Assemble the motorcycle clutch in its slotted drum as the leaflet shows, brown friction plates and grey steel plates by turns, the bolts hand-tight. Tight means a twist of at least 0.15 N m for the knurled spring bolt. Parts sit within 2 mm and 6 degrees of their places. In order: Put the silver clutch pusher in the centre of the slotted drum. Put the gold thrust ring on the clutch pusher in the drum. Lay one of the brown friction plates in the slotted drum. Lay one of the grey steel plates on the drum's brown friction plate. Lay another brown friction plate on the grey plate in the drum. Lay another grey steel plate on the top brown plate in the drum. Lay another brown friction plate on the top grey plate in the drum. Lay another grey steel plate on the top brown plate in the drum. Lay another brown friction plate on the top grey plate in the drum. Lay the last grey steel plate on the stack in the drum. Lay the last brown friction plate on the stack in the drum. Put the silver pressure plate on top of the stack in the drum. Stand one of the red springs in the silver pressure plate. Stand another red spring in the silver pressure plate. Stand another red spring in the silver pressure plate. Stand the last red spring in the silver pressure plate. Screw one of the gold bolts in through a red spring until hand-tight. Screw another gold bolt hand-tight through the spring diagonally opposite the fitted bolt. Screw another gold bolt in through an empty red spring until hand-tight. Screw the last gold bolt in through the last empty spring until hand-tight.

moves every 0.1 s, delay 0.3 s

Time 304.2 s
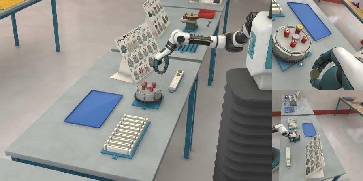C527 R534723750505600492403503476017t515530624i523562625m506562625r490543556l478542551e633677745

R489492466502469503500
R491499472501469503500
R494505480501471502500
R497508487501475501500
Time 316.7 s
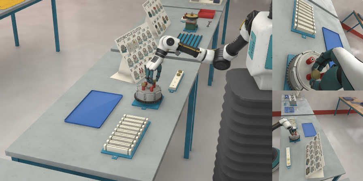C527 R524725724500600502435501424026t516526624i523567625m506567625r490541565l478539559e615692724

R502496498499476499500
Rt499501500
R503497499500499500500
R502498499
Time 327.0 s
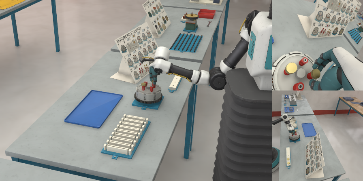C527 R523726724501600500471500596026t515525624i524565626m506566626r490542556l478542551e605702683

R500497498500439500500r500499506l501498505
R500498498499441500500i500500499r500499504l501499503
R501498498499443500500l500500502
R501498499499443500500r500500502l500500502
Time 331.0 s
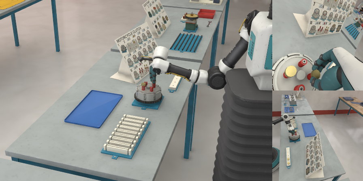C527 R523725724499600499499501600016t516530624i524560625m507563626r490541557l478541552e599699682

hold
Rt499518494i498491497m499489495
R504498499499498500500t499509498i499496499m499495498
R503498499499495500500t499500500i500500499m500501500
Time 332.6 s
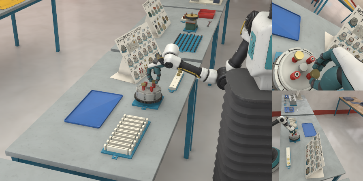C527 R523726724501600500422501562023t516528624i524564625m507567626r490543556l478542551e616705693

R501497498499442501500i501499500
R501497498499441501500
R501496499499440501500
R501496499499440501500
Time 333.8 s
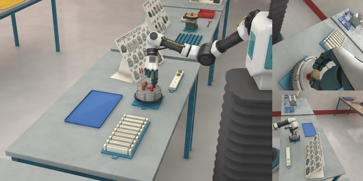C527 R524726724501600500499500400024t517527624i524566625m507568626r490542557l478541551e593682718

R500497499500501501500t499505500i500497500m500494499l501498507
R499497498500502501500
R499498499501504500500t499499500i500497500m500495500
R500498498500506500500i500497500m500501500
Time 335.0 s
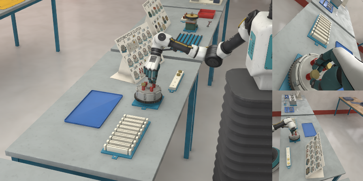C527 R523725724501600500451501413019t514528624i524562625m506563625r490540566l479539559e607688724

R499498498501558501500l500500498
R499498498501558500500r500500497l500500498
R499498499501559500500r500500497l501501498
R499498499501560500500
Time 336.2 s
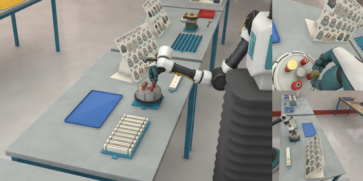C527 R523725724499600499478501597017t513530624i523561625m506562625r490541557l478541552e604701683

R501497499500509499500
hold
hold
R501497499500499499500t504515495i499493497m500493497
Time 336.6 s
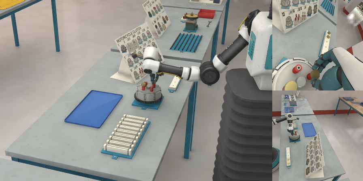C527 R523725724499600501540500592017t513530624i523561625m506562625r490543556l478542551e590693682

R500497499500496499500t501505499i500497499m500498499
R500498499500488500500t500499500i500501500m500501500
R500498498500478500500t500497500i500503500m500503500
R501498498500461500500t500498500m500503500
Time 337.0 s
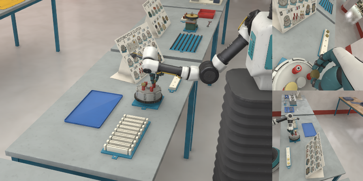C527 R523725724500600500541500591017t514529624i523561625m506562625r490543556l478542551e590692682

R501498498500447500500i500502500
R501498499500439500500t499500500
R501498499500437500500t500501500i500503500m500501500r500498504l500499502
R501499499500436500500t501500500r500499503l501497503
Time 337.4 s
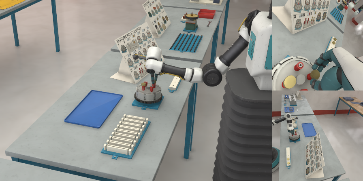C527 R523725724500600500513500599022t514527624i524563625m506565625r490543556l478542551e596697681

R501499498500437501500r500499503l501498505
R501498498500439501500t501500500r500500502
R501498498500441501500
R500498498499442500500r500500502
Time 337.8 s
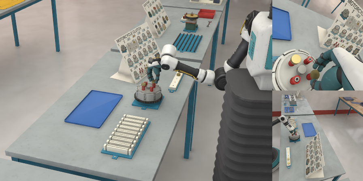C527 R523725724501600500435501576024t514527624i524566625m506566625r490542558l478540553e612704689

R501499498499443500500r500500502l500500502
R501498499499443500500m500501500
R501498499499443500500r500500502l500500502
R501498500498442499500r500500502
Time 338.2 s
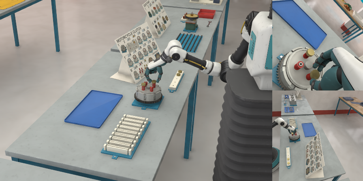C527 R523725724500600501400500505025t514526624i524567625m506566625r490542561l479539556e622702710

R501498500498441499500
R501497500499441499500r500500502l500500501
R501497499499441500500r500499501
R501497498499446499500
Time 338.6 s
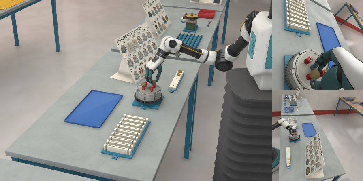C527 R524726724500600502425501434026t514526624i524567625m506567625r490542563l479539559e616692724

R501497498499465499500r500499501
hold
R503497499500497499500
hold
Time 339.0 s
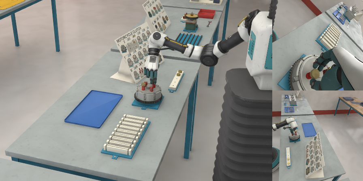C527 R523726724499600501492501400026t514526624i524567625m506567625r490541565l478539560e595684719

hold
Rt501504500i500496500m500496500
R502499498500502499500
R502499498500504500500i500496500m500496500
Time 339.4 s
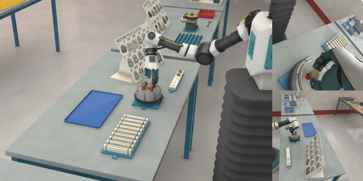C527 R524725724499600500506500400026t514526624i524567625m506567625r490541566l478539560e591681717

R502499498500506500500t500499500i500496500m500496500
R502498498500512500500i500496500m500496500
R502498499500522500500i500496500m500496500
R501499500500535500500i500495500m500501500
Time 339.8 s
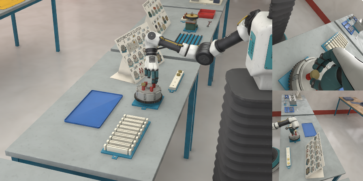C527 R524725724500600500503500400021t515527624i524563625m506564625r490541566l478539560e592682717

R501499500501548500500t501503500i500499500m500499500
R501499500501557500500t501511498i499497499m500495498r500500499l501500499
R500498499500560501500t502519495i498493497m499490496r500500497l501500497
R500498499500559502500t502521493i498490496m499487494
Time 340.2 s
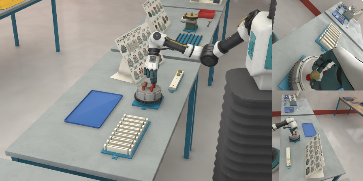C527 R524725724500600500476500403020t514526624i524559626m506562626r490541566l478539560e600686721

R499498499500558501500r500500497
R499498500501557501500i498489496m500486494r500500497l501500498
R500498500501557501500t502519494l501500498
R500498500501558500500r500500497l500500498
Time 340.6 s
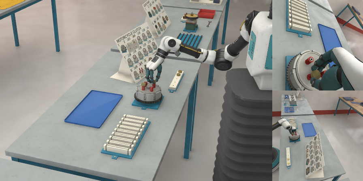C527 R524725723501600500415501448016t515530624i524559625m506563626r490540563l479539557e619694723

R501498500501558500500r499500497l500500498
R501498501501559500500
R502498501501561499500r500501498l500501498
R502498500501562499500
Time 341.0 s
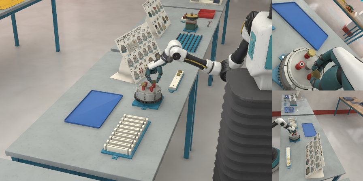C527 R523726723500600499402500522016t515530624i524559625m507563626r491540560l479539555e621703706

R503498500501563499500
R503498500501563499500r499501499l500501499
R503498499500562499500
R504498499500560499500
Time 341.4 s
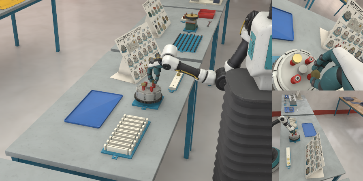C527 R523726724499600499449500586016t516530624i524559625m507563626r490541558l479540553e610704686

R504498498500542499500r500501499l500501499
hold
R503498498500505499500
hold
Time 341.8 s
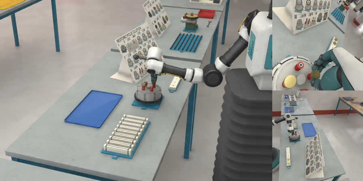C527 R523726724499600500529500596016t516530624i524559625m507562626r490542557l478541552e593695682

Rt499520493m499487495
R503498498
R503498498499499499500t499511497i499494498m499493497
R503498498499497499500t500501500i500499500m500499500
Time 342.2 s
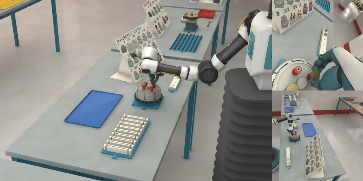C527 R523726724499600501546499589016t516530624i524559625m507562626r490542556l478542551e589692682

R503498498499492499500t500498500i500502500m500502500
R502498498499484499500t500496500i500504500m501504500
R502499498499471500500m500504499
R501499498500455500500
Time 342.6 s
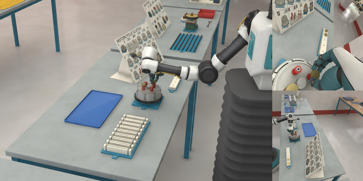C527 R523725724500600501544500590018t517528624i525560626m506563626r490542556l478542551e589692682

R500499499500443500500t500501500i499501500
R500499499500437500500
R500499499500435500500i499500499
R501498499500435501500
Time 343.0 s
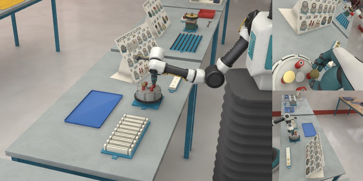C527 R524725724500600500500500600025t517525624i525564626m507567625r490542556l478542551e597698681

R501498499500436501500
R501498498500438501500i501500500
R500498498500441500500
R501498498499441500500
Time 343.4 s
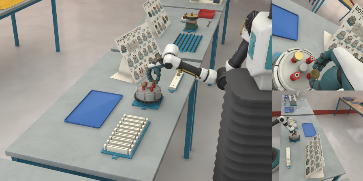C527 R524726724501600500424500565024t517527624i524564625m506567625r490542556l478542551e614705690

R501498498499442500500t499500500i500502500m500501500r500499501l500499501
R501498499499441500500r500497503l500500503
R500497499498442500500i499502500r500498506l500499504
R500497500498442500500t499500500m500499500l501497504
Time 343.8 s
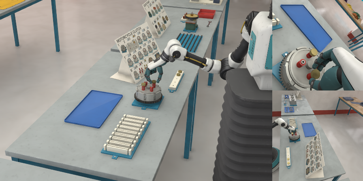C527 R524726724501600501401501490024t517527624i525564625m506567625r490542556l478542551e622701712

R501497500498442500500m500499500l501498505
R501497500499441500500t499500500r500500502
R501497499499441499500r500500502
R501496498499451499500r500500502l500500502
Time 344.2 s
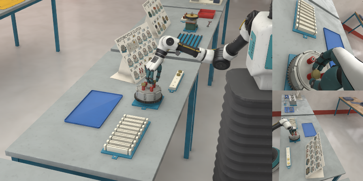C527 R524726724500600501437501423025t516527624i524567625m506567625r490540562l478540556e615692724

R501496497499472499500r500500502
Rr500500502
hold
R502497499
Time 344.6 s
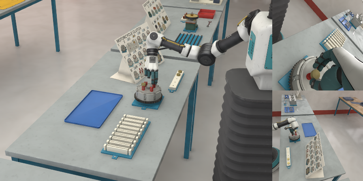C527 R524726724499600500502500400025t515526624i524567625m506567625r490540564l478539559e594683718

Ri500497500m500495500
Ri500496500
R500498499500502500500m500495500
R500497499500504500500i500496500m500494500
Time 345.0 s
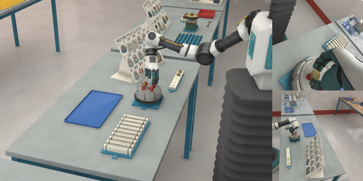C527 R524725724500600500505500400026t515526624i524567625m506567625r490540566l478539560e591682717

R501498500500507500500i500496500m500499500
R501498500500515500500i500496500
R501498500500525500500i500496500
R501499499501539500500t500507499i499498499m499494498l501500499
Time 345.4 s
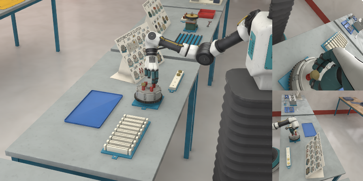C527 R524725724500600500502500400021t515526624i524562625m507562626r490540566l478539560e592682717

R501499499501551501500t501515496i498494497m499490496r500500498l501500497
R501499499500558501500t502522493i498491496m499487494r500500497
R501498499500560501500
R500498499500559501500t502519494r500500497l501500497
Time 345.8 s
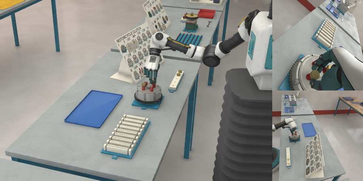C527 R524725724501600501463501407018t515527624i524560625m506562626r490540566l479539559e601686721

R500498499500558501500m500487495r500500497
R500498499500558501500
R500498499501557500500r500500497l500500498
R501498499501558500500
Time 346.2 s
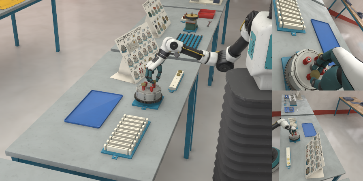C527 R523726724501600500408501461016t515529624i524560625m506561626r490540562l479539556e619694723

R501498499501559500500
R501498499501560500500m499487494r500501498l500501498
R501499499501562499500
R502498499501563499500
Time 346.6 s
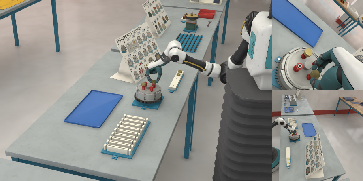C527 R523725724500600499407500536016t515529624i524560625m507562626r490540559l479539553e621703704

R502498499501563499500t501519494r499501499l500501499
R502498499501563499500
R502498498500563499500
R502498498501556499500r500502499l500501500
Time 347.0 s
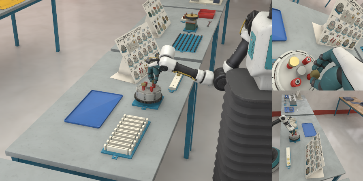C527 R523726724499600499464500593016t516529624i524560625m506561626r490540557l479540552e609703685

R502498498501534499500
R502498498500514500500
hold
R502498498500500500500
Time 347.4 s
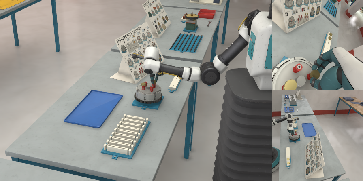C527 R523726724500600500540500592016t516529624i524560625m506561626r490542556l478542551e592694682

hold
Rt499517494i498492497m500489495
R502498498500498500500t500508498i499496499m500495498
R502498498500497500500t500499500i500501500m500501500
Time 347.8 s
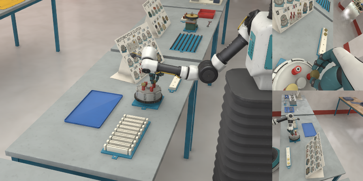C527 R523726724500600500546500589016t516529624i524560625m506561626r490543556l478542551e589692682

R501498498500490500500t500497500i500503500m499503500
R501498498500481500500t499496500i500504500m500504500
R501498498500465500500i500502500
R500498499499450501500t499500500
R500498499500440500500t500501500
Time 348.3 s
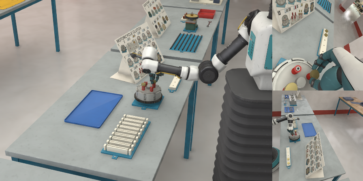C527 R523726724500600500541500591020t517527624i525562625m506563626r490543556l478542551e590692682

R501498499500437501500
R501498499501436501500
R500498499500435501500
R500497499500437501500
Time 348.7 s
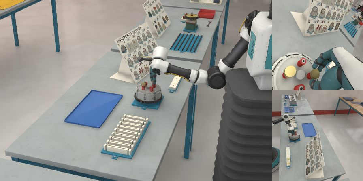C527 R523726724501600499482501598024t516526624i525564625m506566626r490543556l478542551e603701682

R500497499500439501500i500501500m500501500
R501498498500441501500i499502500m500502500r500498503l500500503
R501498498499441500500t499500500r500498506l501498505
R501497498499441500500i499502500r500500505l500499503
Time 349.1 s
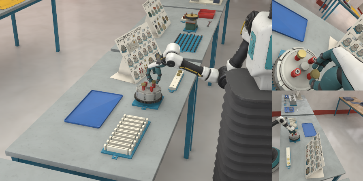C527 R523726724501600500414501551024t516526624i525564625m506566626r490543556l478542551e618705696

R500497499499442500500r500500503l501497504
R500497499498442500500m500500499r500500502
R500497500498442500500r500500502l501499503
R501497500499442500500r500500502
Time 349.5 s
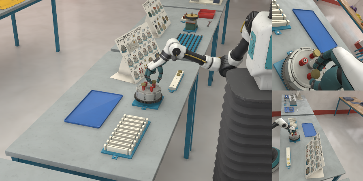C527 R524726724501600501403501474026t515526624i524566625m506568626r490541561l478541555e622698718

R501497500499442500500r500500502l500500502
R501496499499442500500r500500502
R501496498499457499500l500500501
R501496497499478499500r500499501
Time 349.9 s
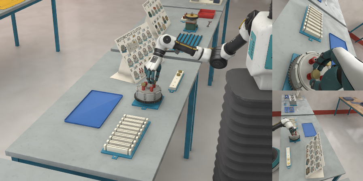C527 R524726724500600501449501414026t515526624i524567625m506567625r490541563l479539558e608689724

Rr500499501
R502497499500499500500
Rt500501500
hold
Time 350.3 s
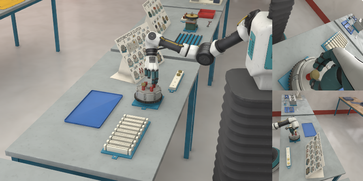C527 R524726724500600500505500400026t515526624i524567625m506568625r490541565l479539559e592682717

R500498499t500504500i500496500m500496500
R500499499500501500500
R500499499500503500500t500499500i500496500m500496500
R500499499500505500500i500496500m500496500
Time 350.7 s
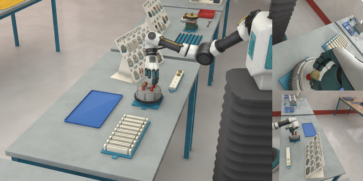C527 R524725724500600500506500400026t515526624i524567625m506568625r490540566l479539560e591682717

R500499499500509500500i500496500m500496500
R501498499500518500500i500496500m500495500
R501498499501529500500t500501500i500499500m499500500
R501499500501543500500t501508499i499497499m500497499r500500499l500500499
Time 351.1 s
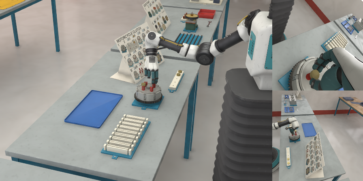C527 R523726724500600500502500400022t515526624i524563625m506563625r490540566l479539560e592682717

R501499500500554500500t501516496i498493497m500494496r500500497l501500497
R501499499500559501500t502521494i498489496m500490495
R501499498500560501500r500500497
R500498498500559501500t503519494i498488496m499489496r500500497l501501497
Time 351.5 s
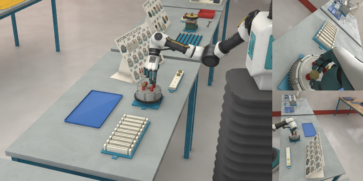C527 R523726724501600501466501406020t515526624i524561626m506561625r490540566l479539559e602687722

R500498498500558501500
R500498498501557501500r500500497
R500498499501558501500t504520494r500500497l500500498
R500498499501558500500
